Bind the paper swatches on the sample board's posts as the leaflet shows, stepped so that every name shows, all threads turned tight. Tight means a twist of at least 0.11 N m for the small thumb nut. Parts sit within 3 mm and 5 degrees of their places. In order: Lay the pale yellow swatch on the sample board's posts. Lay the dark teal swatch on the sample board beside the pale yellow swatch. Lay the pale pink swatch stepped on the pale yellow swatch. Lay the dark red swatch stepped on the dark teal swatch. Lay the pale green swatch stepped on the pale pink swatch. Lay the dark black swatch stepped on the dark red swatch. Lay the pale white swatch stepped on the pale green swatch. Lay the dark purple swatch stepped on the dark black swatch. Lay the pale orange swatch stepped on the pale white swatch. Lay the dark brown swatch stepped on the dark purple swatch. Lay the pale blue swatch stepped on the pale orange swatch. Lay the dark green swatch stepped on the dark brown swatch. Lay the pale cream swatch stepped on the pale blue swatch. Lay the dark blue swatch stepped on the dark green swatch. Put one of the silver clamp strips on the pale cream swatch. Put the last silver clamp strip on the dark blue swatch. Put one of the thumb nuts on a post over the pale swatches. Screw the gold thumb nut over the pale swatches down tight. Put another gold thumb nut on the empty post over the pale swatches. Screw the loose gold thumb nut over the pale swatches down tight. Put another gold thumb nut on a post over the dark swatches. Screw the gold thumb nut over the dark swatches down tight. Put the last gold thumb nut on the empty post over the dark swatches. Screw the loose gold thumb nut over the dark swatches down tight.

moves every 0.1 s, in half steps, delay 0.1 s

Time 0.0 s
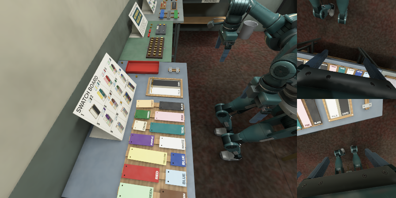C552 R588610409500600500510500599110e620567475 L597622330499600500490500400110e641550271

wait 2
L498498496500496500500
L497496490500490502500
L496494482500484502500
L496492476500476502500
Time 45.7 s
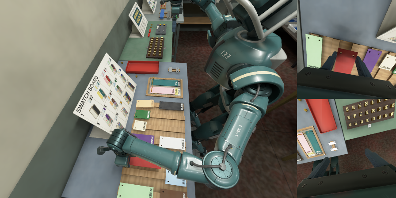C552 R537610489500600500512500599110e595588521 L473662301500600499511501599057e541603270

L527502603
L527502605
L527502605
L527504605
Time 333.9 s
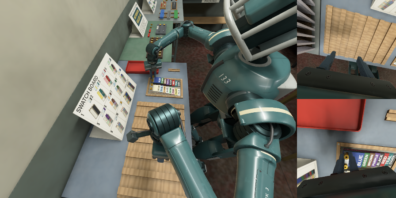C552 R500668432501600500599499510015e557608480 L506623289500600500512500599066e541595228

R500500500500572500500
R500500500500602500500
R499500498499614503500e503500501
R499500498499616503500
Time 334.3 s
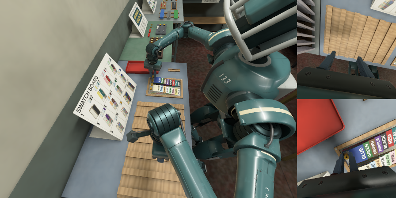C552 R501668432500600500585500448015e557609480 L506623289500600500512500599066e541595228

R500500500500618500500
R500500500500618500500
R500500500500618500500e500500500
R500500500500618500500
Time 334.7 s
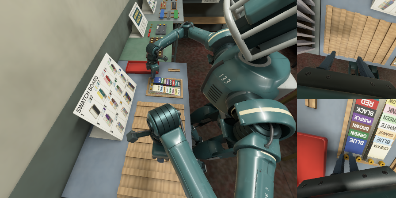C552 R501668431500600500513500401015e557610480 L506623289500600500512500599066e541595228

R500500500500618500500
R500500500498618501500
R500500500498618501500
R500500500500620500500e497498499
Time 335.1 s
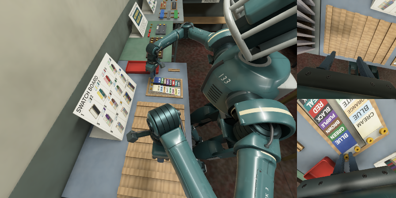C552 R500668431500600499422500437015e557611480 L506623289500600500512500599066e541595228

R500500500500620500500
R500500500500618500500
R501500502500618500500
R500500500500610500500
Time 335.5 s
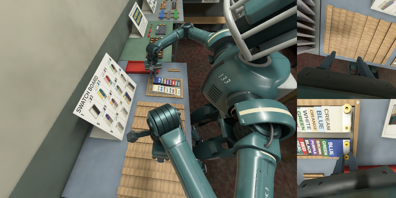C552 R500668431500600500401500511015e557611479 L506623289500600500512500599066e541595228

R500500500500568500500
hold
R500500500500504500500
hold
